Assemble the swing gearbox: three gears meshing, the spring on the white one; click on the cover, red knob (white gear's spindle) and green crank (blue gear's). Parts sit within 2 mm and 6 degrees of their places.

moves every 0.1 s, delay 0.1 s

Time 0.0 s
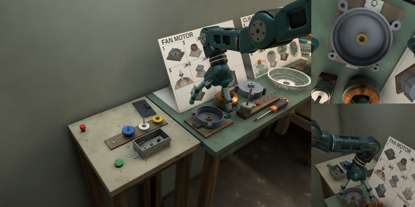C535 R553634441500600500460500592148t500416653i573542653m427542653e570551401

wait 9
R500500500500499500500
R500499503501495499500t500506500i495497500m505497500
R501497506502489499500t500512500i490494500m510494500
R501494508502480499500t500511500i490494500m510494500
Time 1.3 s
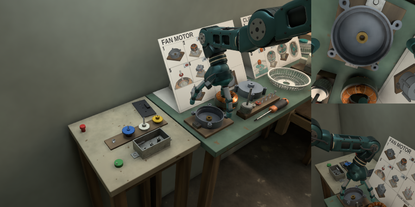C535 R553634442501600501455499589144t500420653i569540653m431540653e569550401

R501492508501474499500t500509500i491495500m509495500
R500491506498472499500t500506500i491495500m509495500
R500492501494471500500t500505500i491495500m509495500
R499490496490467502500t500505500i491495500m509495500
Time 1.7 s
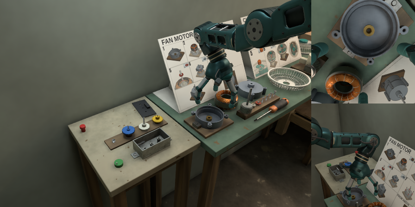C535 R554630444501600500424501565117t500432653i557533653m443533653e567550400

R498488492486464505500t500507500i491495500m509495500
R495486488483462508500t500508500i490494500m510494500
R492484487482461510500t500508500i490494500m510494500
R489483486484461511500t500508500i490494500m510494500
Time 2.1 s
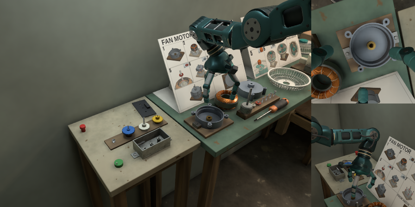C535 R552625440497597477401501515094t500440653i546526653m454526653e565549399

R486481487486460513500t500508500i490494500m510494500
R485480489490459514500t500508500i489494500m511494500
R484478491494458514500t500509500i489494500m511494500
R485477492500458513500t500512500i489493500m511494500
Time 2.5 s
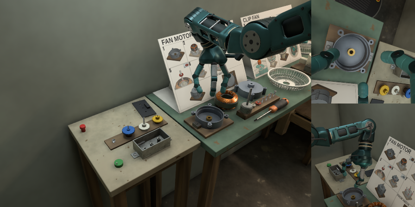C535 R546616435499591459412480456068t500450653i534519653m466519653e563555394

R485477492506458512500t500512500i489493500m511493500
R487476491511460511500t500513499i488493499m512493499
R488476490515463510500t500513499i490494499m510494499
R491477490518468509500t500513500i495497500m505497500
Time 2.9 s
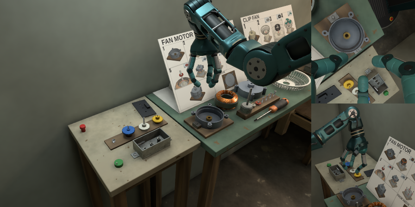C535 R540605431506596472459477412037t500466653i520512653m480512653e564566383

R494479491518475508500t500512500i497498500m503498500
R496485493514483506500t500506500
R497490495509489505500t500506497i489493495m511493495
R498495498504495503500t500501500i499500500m501499500
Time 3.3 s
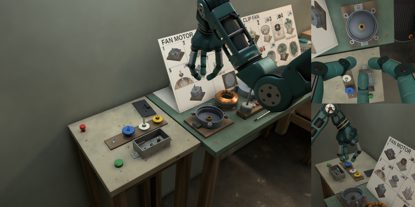C535 R537597428502600497493498400022t500479652i515509652m484509652e568576371

R499499500501499501500t500503499i496498498m504498498
Rt500513495i486492492m514492492
R500500500500500500500t500502501i503502502m497502502
R500500500t500502499i498499499m502499499
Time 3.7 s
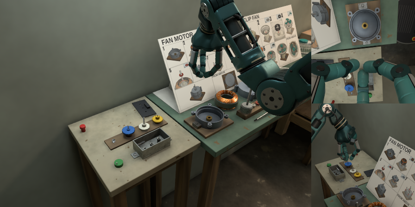C535 R536597428500600500496500400002t500488649i506504648m494504648e570577369

Rt500494504i508505504m492505504 B505500508
Rt500497502 B515500524
B526501542
B534502555
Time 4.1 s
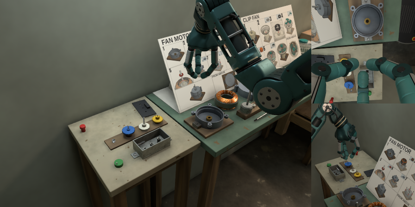C535 R530596428499600500501500400016t500483652i514508652m487508652e567577370

R495503503 B539502561
B540502562
B538502560
B532502551
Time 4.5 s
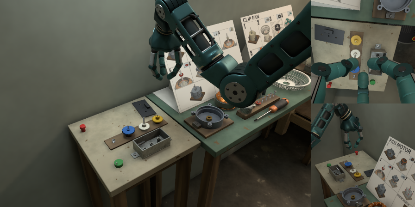C535 R501597428500600500519500402018t500482653i515508653m485509653e550577377

R502498498 B523501536
B511500517
R503499500
hold
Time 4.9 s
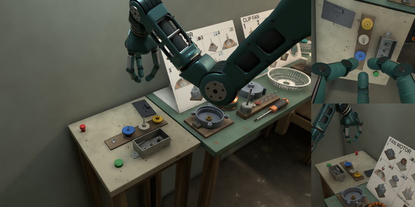C535 R487597426500600500528500404018t500482653i515508653m485509653e539577379

hold
hold
R499501501
hold
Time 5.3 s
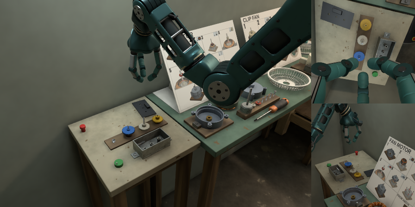C535 R489597425500600500528500404018t500482653i515509653m485509653e539577379

hold
hold
hold
hold
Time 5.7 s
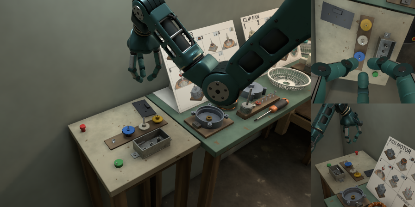C535 R489597425500600500528500404018t500482653i515509653m485509653e539577379

R499503500
R499508500e500508500
R500515500e499516501
R501521500e500521500
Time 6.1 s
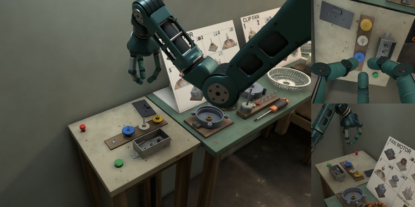C535 R489600425500600500528500404018t500482653i515509653m485509653e539579379

R500526500e502522499
R500526500e502522499
R500521500e500521500
R500520500e500521500
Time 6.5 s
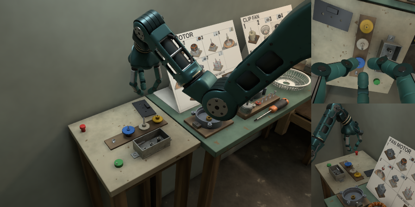C535 R489610425500600500528500404018t500482653i515509653m485509653e540588379

R500520500e500520500
R500519500e500520500
R500519500e500520500
R500518500e499519501
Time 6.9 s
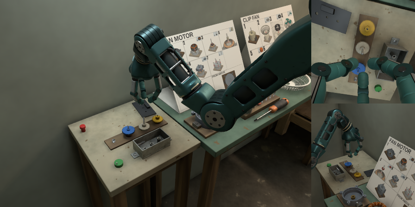C535 R489619425500600500528500404018t500482653i515509653m485509653e540597379

R500514500e497518502
hold
hold
hold
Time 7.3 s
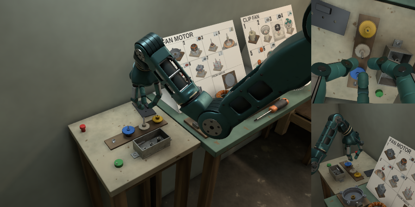C535 R489623425500600500528500404018t500482653i515509653m485509653e539604379

hold
hold
R499503499500498500500
R498506498500496500500
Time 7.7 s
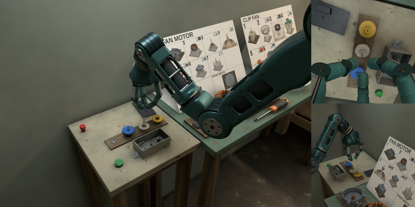C535 R489624425500600500528500404018t500482653i515509653m485509653e539604379

R497510498500493500500
R496513498500490500500
R497517498500489500500
R498518498500489500500
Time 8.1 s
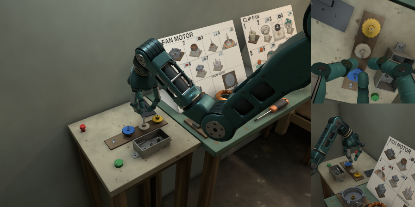C535 R487629424500600500540500408018t500482653i515509653m485509653e541605378

R499518499500492501500
R500517500500496501500
R501515500500498500500
R501512500
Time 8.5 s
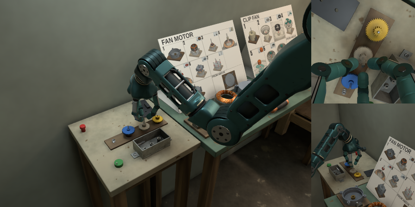C535 R487636424500600500549500413018t500482653i515509653m485509653e545607376

R500507500
hold
hold
Rt500503500i497498500m503498500
Rt500505500i495497500m505497500
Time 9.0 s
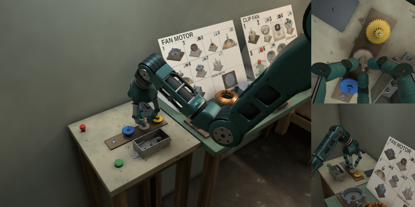C535 R487639424500600500549500413018t500483653i515509653m485509653e546608376

R500500501t500505500
Rt500505500i495497500m505497500
Rt500505500i495497500m505497500
Rt500505500i495497500m505497500
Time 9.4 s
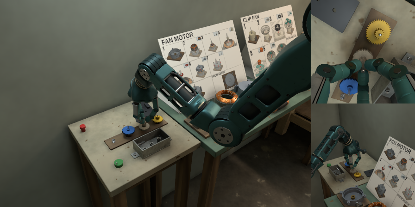C535 R487639424500600500549500413005t500489653i509505653m491505653e546608376

R500498500t500501500i498499499m502499499
R500494500t500504498i494496496m506496496
R500489500t500507495i490494493m511494493
R500487500t500509494i488493492m512493492
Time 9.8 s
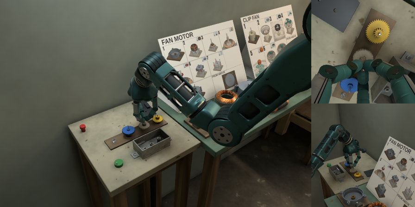C535 R487637424500600500549500413002t500490653i508505653m492505653e546608376

R500488500
R500492500t500508496
hold
hold
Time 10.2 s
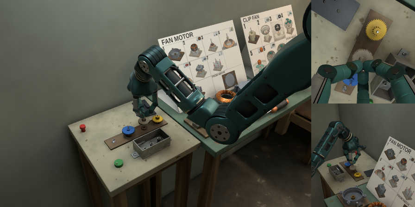C535 R487633424500600500549500413001t500491652i507504652m493504652e544607377

hold
R500494496
R500489491500499500500
R501487480
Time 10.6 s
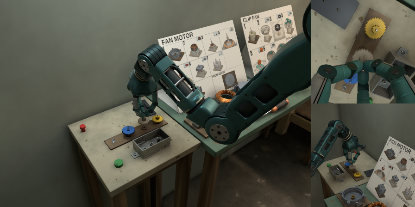C535 R487631423500600500550500413001t500491652i507504652m493504652e544607377

R502488469499499500500
R503492459499498500500
R503497454499498500500
R502503459499498500500
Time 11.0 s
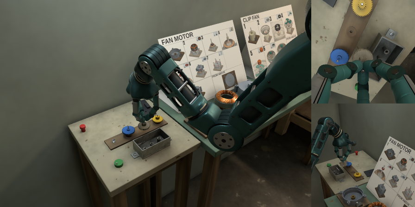C535 R488627408500600499552500414001t500491652i507504652m493504652e544608372

R502508469499498499500
R501513482
R500516493
R500516498499500500500
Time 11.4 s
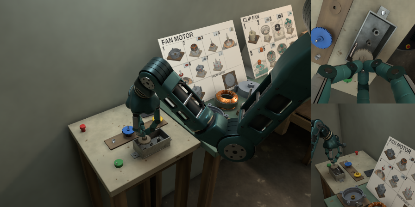C535 R488631396500600499553499415001t500491652i507504652m493504652e548611365

R500512500
R501507500
hold
R500500500
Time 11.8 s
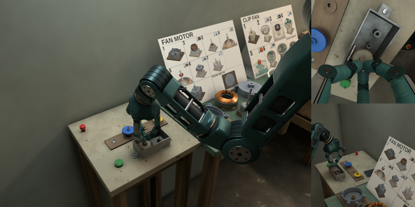C535 R489635396500600498553498415001t500491652i507504652m493504652e551612364

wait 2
R500501500
R499502500501500501500i490493494m510493494
R499504500i490493494m510493493
R500505500i490493494m510493493
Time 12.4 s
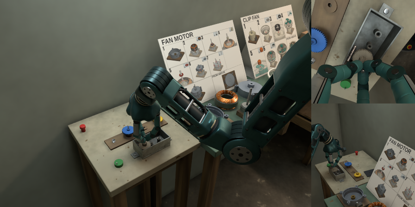C535 R488636396499600499553499415001t500491652i507504652m493504652e552612364

R501505500i490493493m510492493
R500505500i490493494m510492494
Ri490493494m510492494
R500501500i490493494m510492494
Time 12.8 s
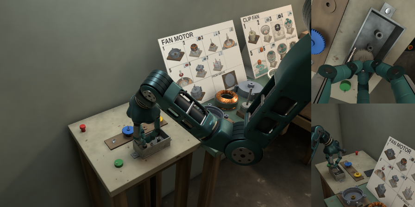C535 R488638396499600499553499415001t500491652i507504652m492504652e553612364

Ri490493494m510492493
Ri490493493m510492493
Rt500506497i492495495m508494495
Rt500502499i497498499m503498499
Rt500499500i501500500m499500500
Rt500499500m499501500
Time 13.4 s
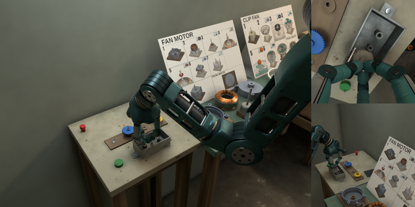C535 R488638396499600499553499415002t500490652i508504653m492504653e553612364

Rt500498500i501501500m498501500
Rt500498500i502501500m498501500
Rt500494500i506503500m494503500
Ri506504500
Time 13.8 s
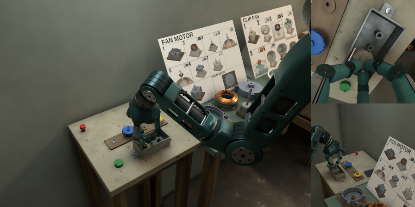C535 R488638396499600499553499415006t500488652i509505653m490506653e553612364

hold
Rm498501500
R500499500
R500496500
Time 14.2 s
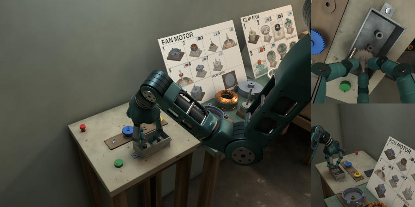C535 R488638396499600499553499415018t500483652i515509653m485509653e553612364

R500492500
R500491500
R500492500
R500495500
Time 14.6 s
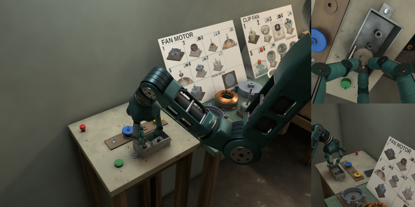C535 R488636396499600499553499415018t500483652i515509653m485509653e552612364

hold
hold
R501496504t500497500i502501500m498501500
R503492510
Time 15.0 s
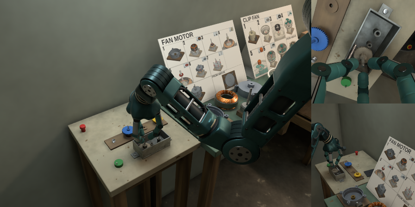C535 R488634396499600499553499415018t500483652i515509653m485509653e551612364

R506492520500501500500t500498500
R508494529
R511496538500501500500
R513499544501502499500
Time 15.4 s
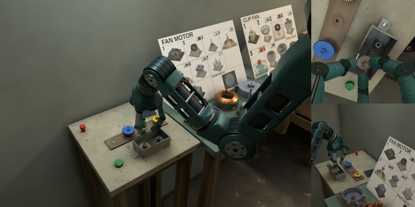C535 R491631404499600499553499415023t500480652i517510653m483510653e550611368

R514503545
R513506543501501500500
R511509537501502501500
R509512530
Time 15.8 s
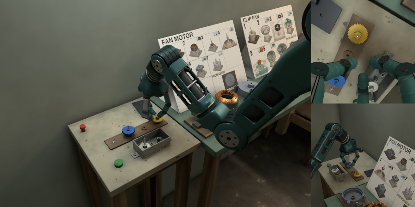C535 R497632424500600499551499414023t500480652i517510653m483510653e550610375

R505515518
R502517507
R501517501
R500514500
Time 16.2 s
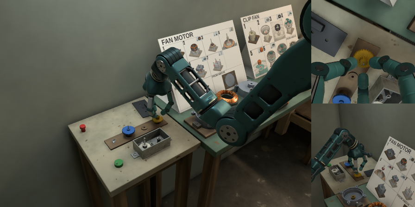C535 R499639433500600500550500413023t500480652i517510653m483510653e552610377

R500507500
R500502500
hold
hold
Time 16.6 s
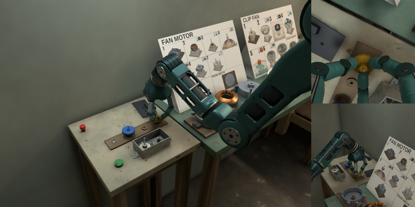C535 R499642433499600500550500413023t500480652i517510653m483510653e553610376

Rt500505500i495497500m505497500
hold
Rt500505500i495497500m505497500
Rt500505500i495497499m505497499
Rt500505500i495497499m505497499
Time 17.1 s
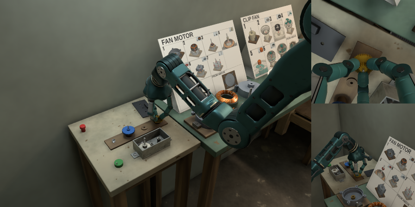C535 R499642433499600500550500413013t500485652i513507653m487507653e553610376

Rt500501500i498499499m502499499
Rt500504497i493496496m507496496
Rt500508495i488493493m512493493
Rt500511494i486492491m515492491
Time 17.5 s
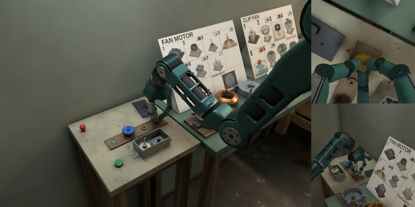C535 R499642433499600500550500413010t500487652i511507653m489506653e553610376

Rt500510495
R500496500
R500489500
R500485500
